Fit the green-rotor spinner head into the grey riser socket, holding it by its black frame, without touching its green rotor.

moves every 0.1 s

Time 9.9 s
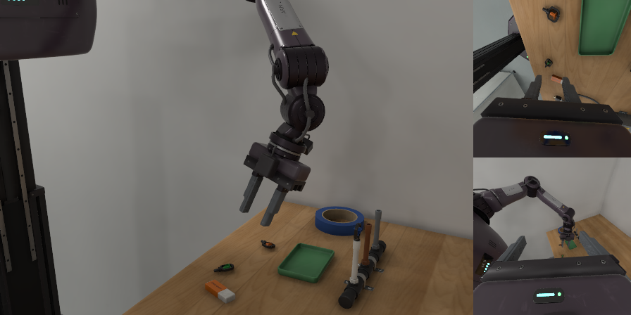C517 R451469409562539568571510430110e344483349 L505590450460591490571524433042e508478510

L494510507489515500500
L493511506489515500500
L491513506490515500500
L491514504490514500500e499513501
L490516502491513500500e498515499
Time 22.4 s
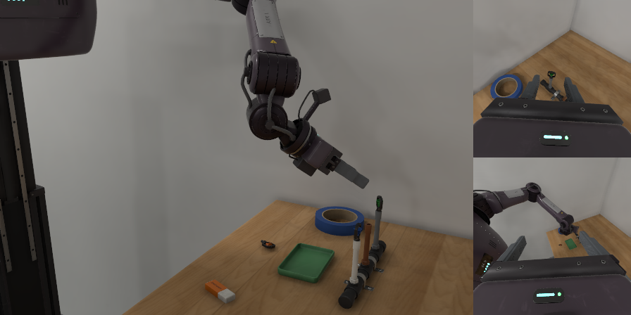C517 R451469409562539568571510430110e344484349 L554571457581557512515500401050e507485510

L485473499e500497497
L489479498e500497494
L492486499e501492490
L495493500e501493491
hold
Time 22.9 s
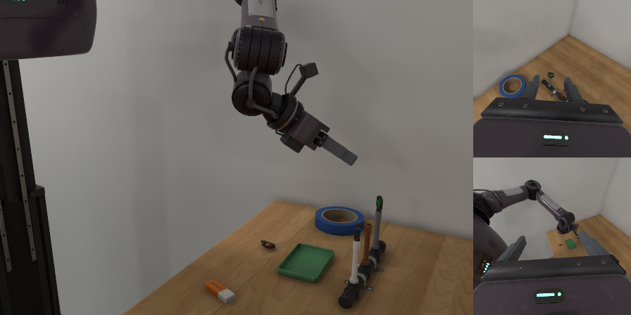C517 R451469409562539568571510430110e344483349 L549561456581557512515500401050e508482508

L499500502
hold
hold
hold
L499499501
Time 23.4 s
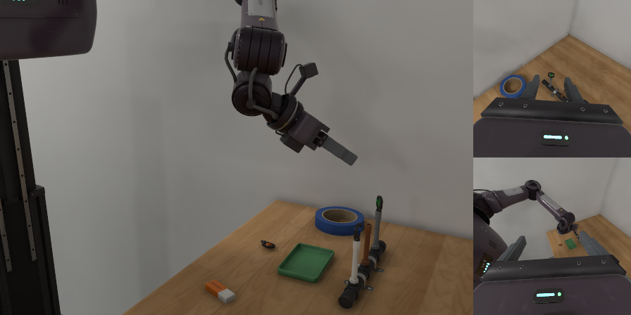C517 R451469409562539568570510430110e344483349 L549561456581557513516500401050e507482508

hold
hold
hold
hold
hold
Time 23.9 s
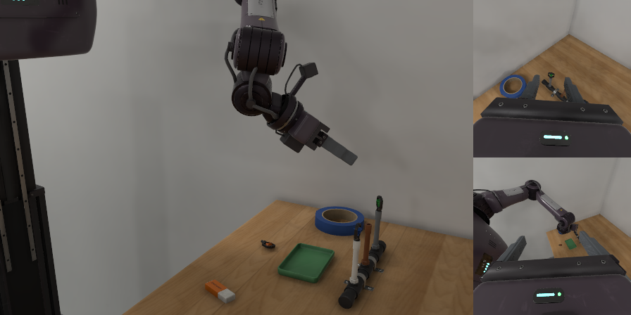C517 R451469409562539568570510430110e344483349 L549561456581557513516500401050e507482508

done
